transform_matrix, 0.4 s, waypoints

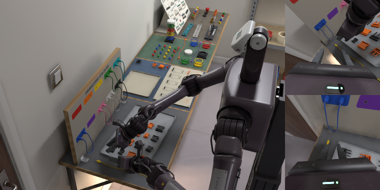R 614 118 71, 66 24 -71, 34 -94 0, 29. L 525 212 124, 82 -33 -46, -55 -66 -51, 56. Base. Camera 77 1091 1276, 27 -73 -63, -94 -35 0
right matrix: 0.669 0.340 0.661 0.614 0.245 -0.940 0.236 0.118 0.702 0.004 -0.713 0.071; gripper: 0.029
left matrix: 0.135 -0.552 0.823 0.525 -0.676 -0.658 -0.331 0.212 0.724 -0.512 -0.462 0.124; gripper: 0.056
base: 0.000 0.000 0.000

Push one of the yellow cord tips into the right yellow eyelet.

right matrix: 0.655 0.340 0.675 0.618 0.234 -0.940 0.247 0.156 0.719 -0.004 -0.695 0.061
left matrix: 0.422 -0.505 0.753 0.503 -0.383 -0.852 -0.357 0.286 0.822 -0.138 -0.553 0.122
